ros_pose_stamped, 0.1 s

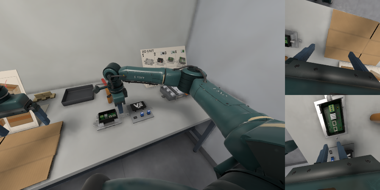R 502 -63 84, 1 -1 -100, 100 0 1, 29. L 464 274 158, 0 0 -100, 0 100 0, 110. Base. Camera 110 -32 466, 73 -29 -61, -37 -93 0
right_pose: {position: {x: 0.5019, y: -0.0629, z: 0.0844}, orientation: {x: 0.707, y: 0.707, z: -0.001, w: 0.006}}
right_gripper: {position: 0.0289}
left_pose: {position: {x: 0.4641, y: 0.2736, z: 0.1580}, orientation: {x: 0.000, y: -1.000, z: 0.000, w: 0.000}}
left_gripper: {position: 0.1100}
base: {forward: 0.0000, left: 0.0000, turn_left: 0.000}

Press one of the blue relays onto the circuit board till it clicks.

right_pose: {position: {x: 0.4900, y: -0.1171, z: 0.0839}, orientation: {x: 0.707, y: 0.707, z: -0.003, w: 0.005}}
left_pose: {position: {x: 0.4642, y: 0.2739, z: 0.1578}, orientation: {x: 0.000, y: -1.000, z: 0.000, w: 0.000}}
